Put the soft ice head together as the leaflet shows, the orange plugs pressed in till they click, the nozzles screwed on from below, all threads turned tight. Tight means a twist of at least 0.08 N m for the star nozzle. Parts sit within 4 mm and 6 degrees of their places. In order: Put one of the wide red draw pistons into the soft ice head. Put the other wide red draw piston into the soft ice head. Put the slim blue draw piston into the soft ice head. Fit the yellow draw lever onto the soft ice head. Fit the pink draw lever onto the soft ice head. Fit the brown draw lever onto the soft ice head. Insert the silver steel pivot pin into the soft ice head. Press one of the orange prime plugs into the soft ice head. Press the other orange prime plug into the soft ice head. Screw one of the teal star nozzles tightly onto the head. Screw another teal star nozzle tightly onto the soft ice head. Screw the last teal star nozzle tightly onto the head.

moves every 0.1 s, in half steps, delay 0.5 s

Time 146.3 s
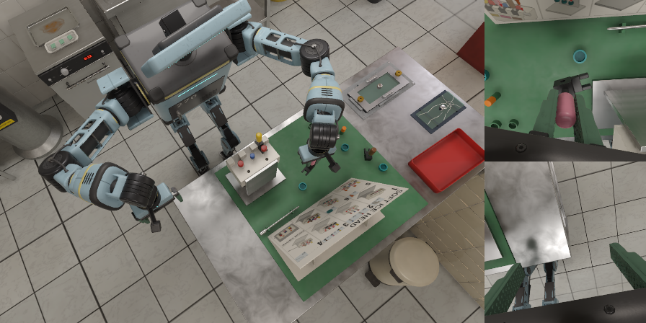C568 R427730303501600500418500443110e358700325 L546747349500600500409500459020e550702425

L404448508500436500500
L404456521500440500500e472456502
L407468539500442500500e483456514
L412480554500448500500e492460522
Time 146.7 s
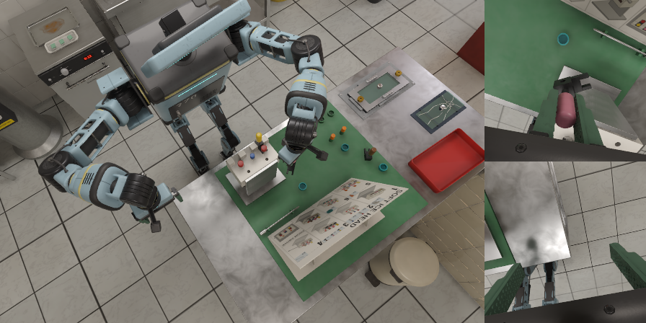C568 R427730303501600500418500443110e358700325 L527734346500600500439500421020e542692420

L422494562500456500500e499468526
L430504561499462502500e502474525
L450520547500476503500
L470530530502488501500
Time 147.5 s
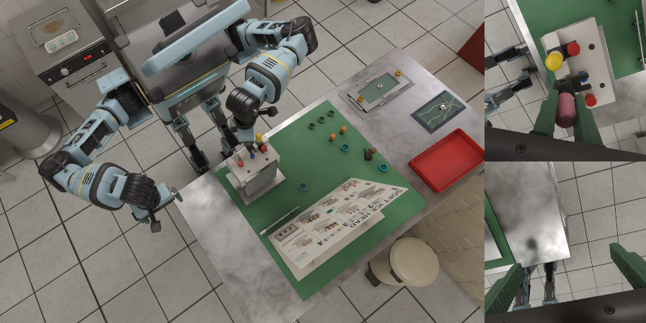C568 R427730303501600500418501443110e358700325 L491725363500600499506499400020e536678425

hold
L503504500500500503500
L504508498499500504500
L504510498497502503500
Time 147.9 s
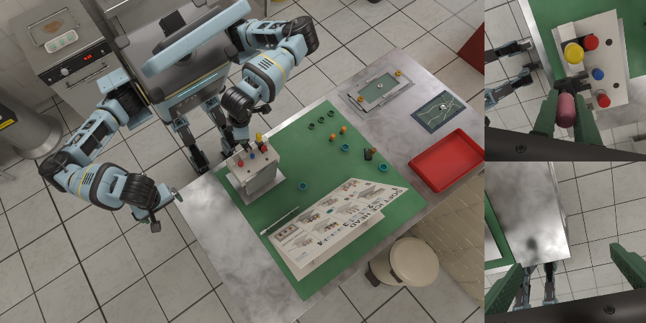C568 R427730303501600500418501443110e358700325 L489728364500600500508500400020e537678425

L503512497
L501512498499500502500
L501512498
L501516498
L501500498
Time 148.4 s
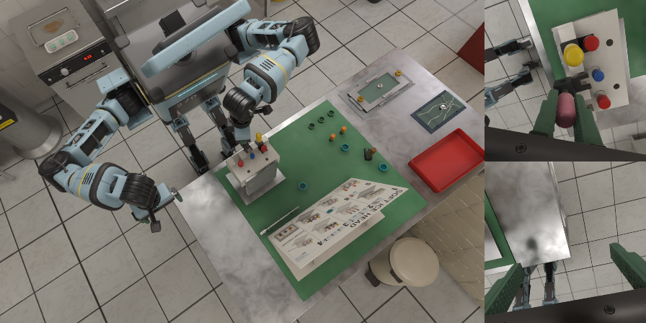C568 R427730303501600500418501443110e358700325 L490730364498600499508499400020e538680425

hold
hold
hold
hold
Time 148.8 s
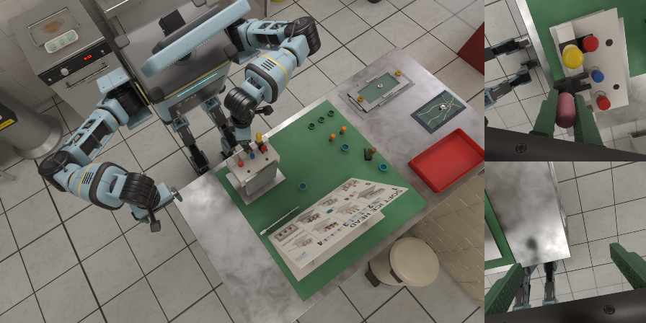C568 R427730303501600500418501443110e358700325 L490730364498600498508498400020e539680425

hold
L499498502
L497496503
hold
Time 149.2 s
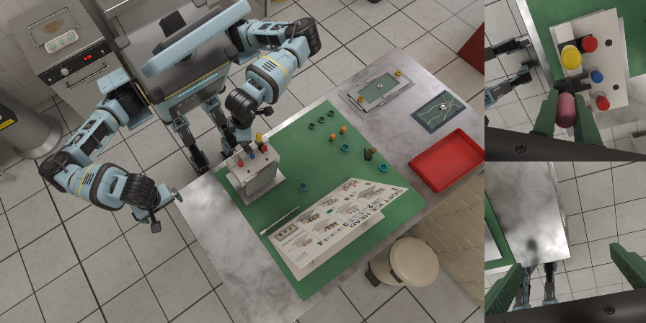C568 R427730303501600500418501443110e358700325 L490730364497600499508499400020e539680425

hold
R500500500
hold
hold
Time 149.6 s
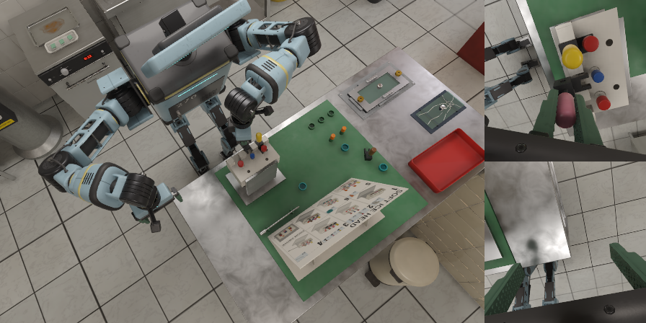C568 R427730303501600500418501443110e358700325 L490730364498600499508499400020e539680425

L501500498
hold
L501506498
L501510498
L500512500
L500510500
L500506500
hold
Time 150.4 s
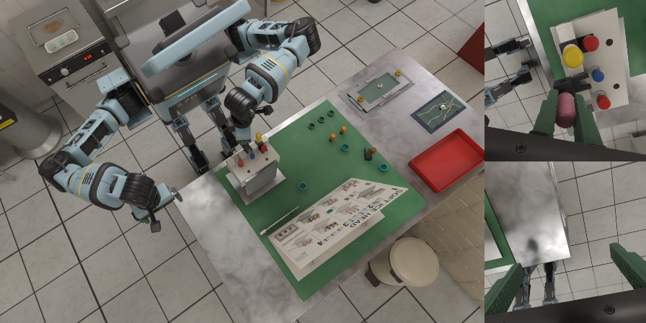C568 R427730303501600500418501443110e358700325 L490730364498600499508499400020e539680425

hold
L500514500
L501524498
L506520490
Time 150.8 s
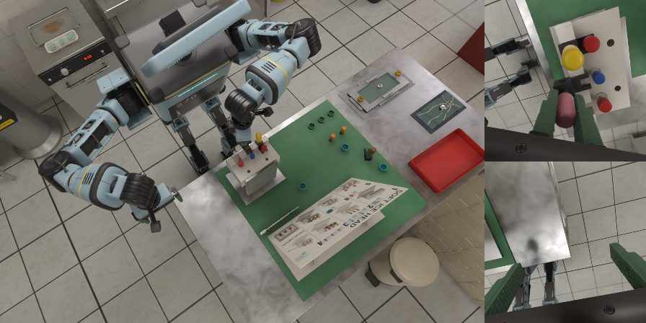C568 R427730303501600500418501443110e358700325 L490732364498600499508499400020e539681425

L513510482
L514504480
L514502480
hold
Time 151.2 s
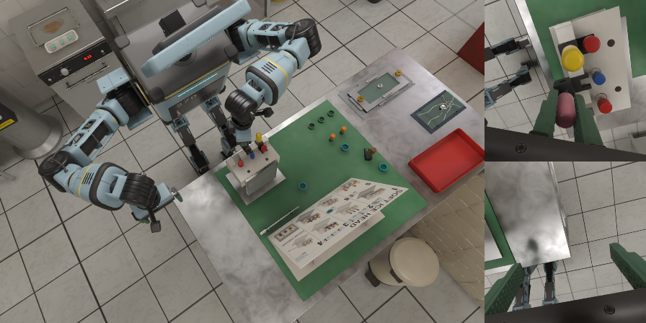C568 R427730303501600500418501443110e358700325 L490734364498600499508499400020e540682424

L504502495500500500514
hold
hold
hold
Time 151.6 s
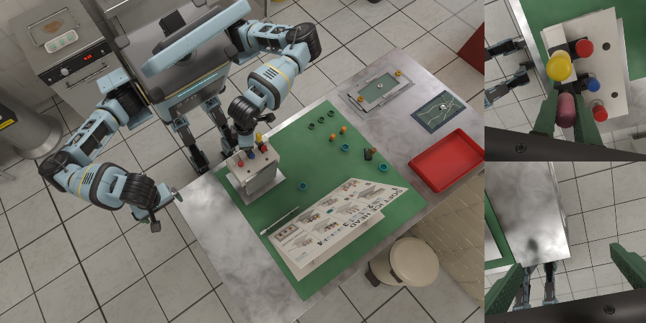C568 R427730303501600500418500443110e358700325 L493736360498600499508499400020e540684423

hold
hold
L500474500
L500448500
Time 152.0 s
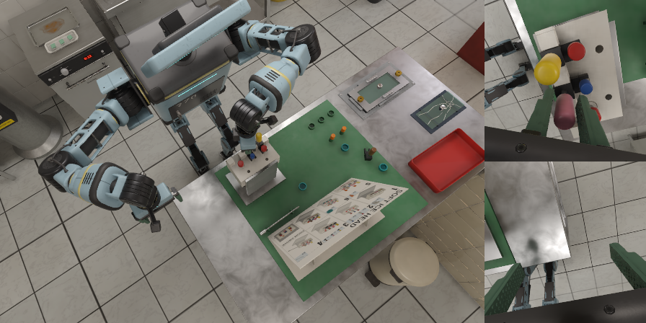C568 R427730303501600500418500443110e358700325 L494736359498600499508499400034e539684422

L503438500e485470508
L512444502501502498505
L543456505500502497500
L576470506500502497500
L599482510500502494500
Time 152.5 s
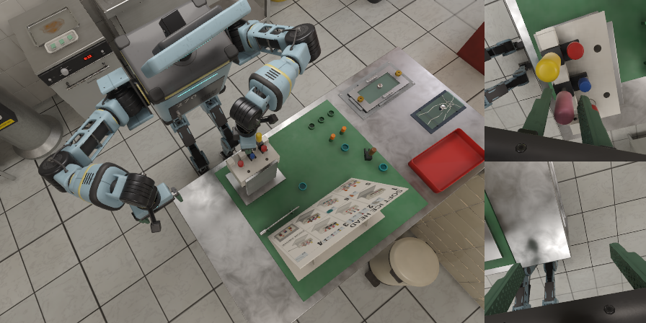C568 R427730303501600500418500443110e358700325 L494731359498600499508499400034e539682423

L607492512501502493500
L610502512501502493500e533510536
L609506511501504493500e530510536
L610512512499504492500e530512533
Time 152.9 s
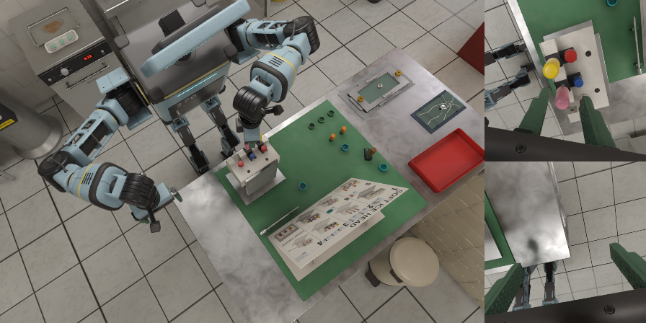C568 R427730303501600500418501443110e358700325 L502721360499600499507499400039e540679427

L609516511501504490500
L609524511502502491500
L606530511502504491500
L606536511501504490500
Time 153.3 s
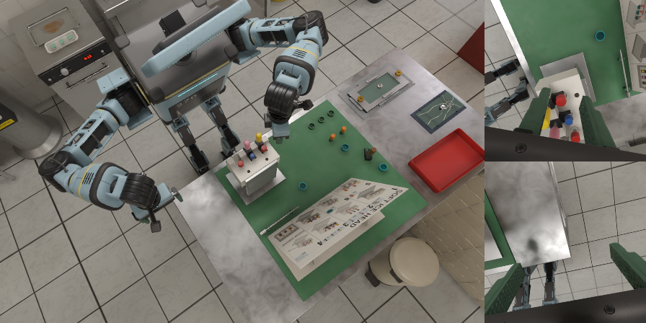C568 R427730303501600500418501443110e358700325 L526721362504600499505499400039e547682435

L603538511499504492500
L600544511499504492500e520524517
L599546510501504490500e516522516
L596550510501504490500e516528509
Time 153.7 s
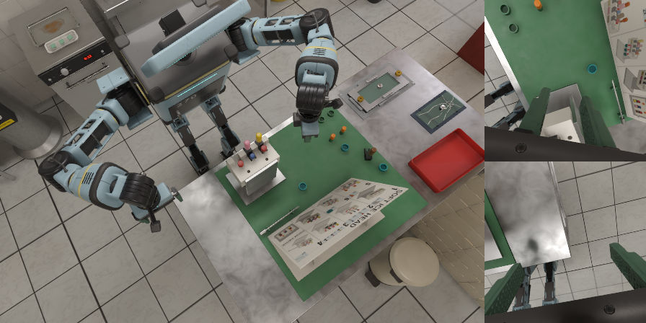C568 R427730303501600500418501443110e358700325 L549725365510600500502499400039e553687440

L594554509501504490500e515530507
L594560509499504492500e513530506
L590560508499504492500
L587564508499502492500
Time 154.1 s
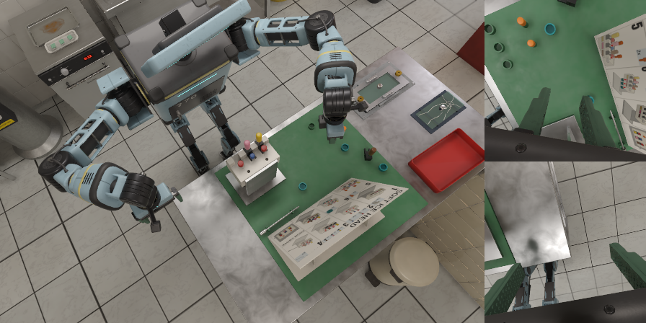C568 R427730303501600500418501443110e358700325 L571735367516599499499499400039e557692444

L586564507499502492500
L584566508501502493500
L577566508500502494500
L559562505498502496500
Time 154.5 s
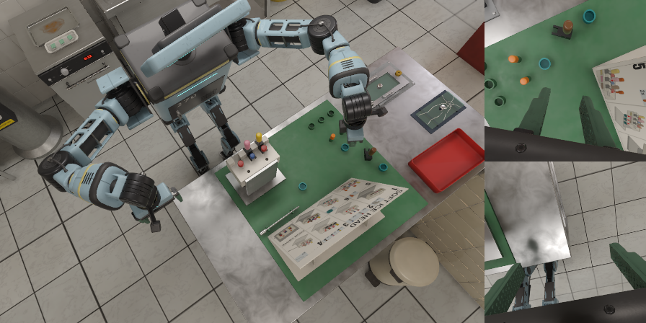C568 R427730303501600500418500443110e358699325 L591747369522597499496500400039e560699444

L538552501
L517530499
hold
hold
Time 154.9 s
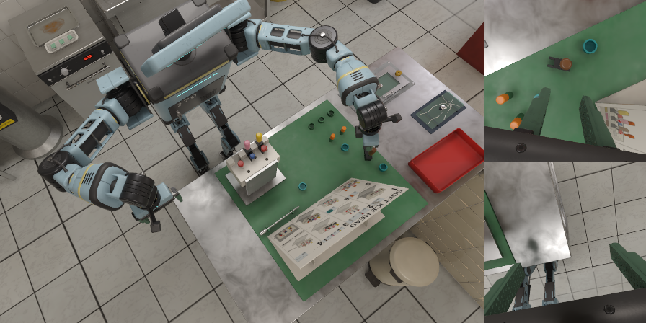C568 R427730303501600500418500443110e358699325 L609761371527596499495500400039e561708441

L500498500501500498500
L500500500
L501504498
L503520500
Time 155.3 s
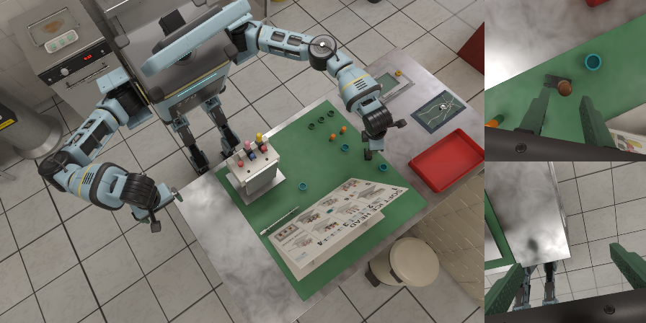C568 R427730303501600500418501443110e358699325 L615769371527596498494500400039e561713439

L507536501
L510546501e499518489
L511546499
L511542499
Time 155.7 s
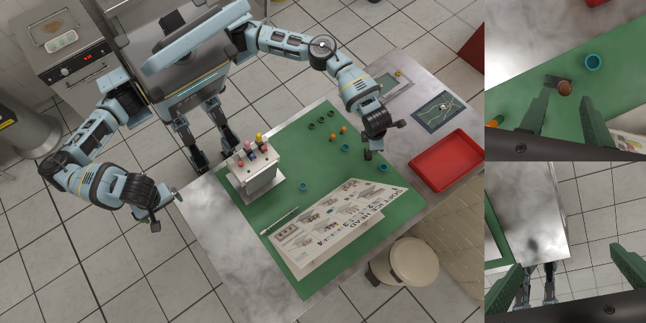C568 R427730303501600500418501443110e358699325 L615769371528596499494500400039e561713439

L511538499
L507526501
L503508500
hold
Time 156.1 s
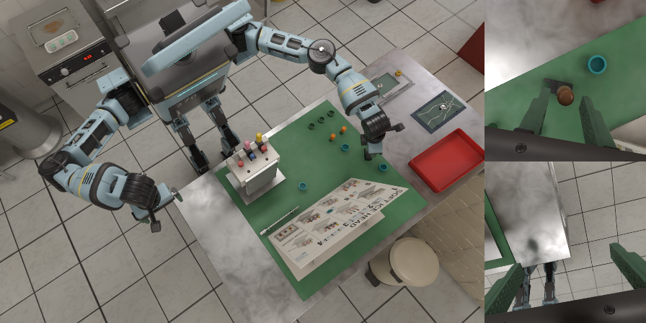C568 R427730303501600500418500443110e358700325 L617778371528596499494501400039e561717437

L500500500500500500461
hold
hold
hold
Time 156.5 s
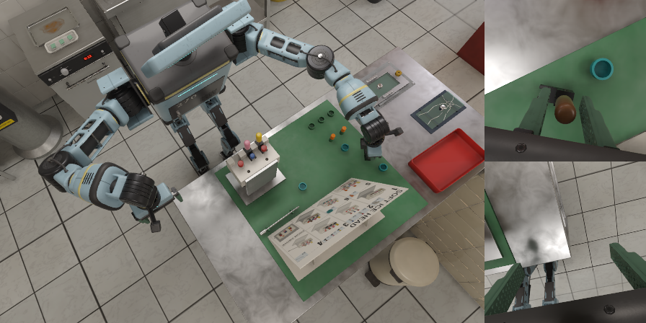C568 R427730303501600500418501443110e358700325 L618783371528596499494500400039e560721435

hold
hold
L484472497500504500500
L465444492500510500500
